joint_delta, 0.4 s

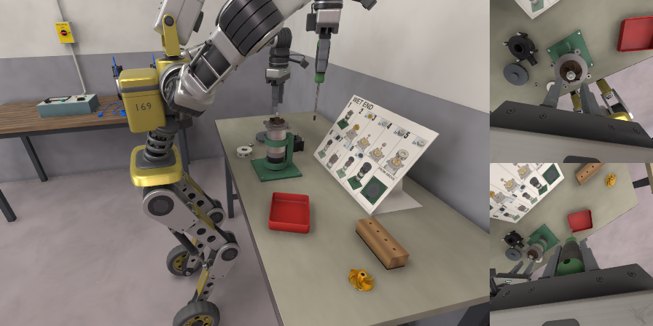R joints 155 53 -126 92 -53 109 63, 374 -314 449, -1 0 -100, -50 -87 1, 32. L joints 109 6 -91 89 109 -91 36, 385 -50 285, 0 0 -100, -73 -68 0, 35. Torso joints 370. Base. Camera -27 -910 565, 27 83 -49, 95 -32 -2

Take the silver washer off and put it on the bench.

R500500500500500500500490 L473505482520472526512500 B500500500
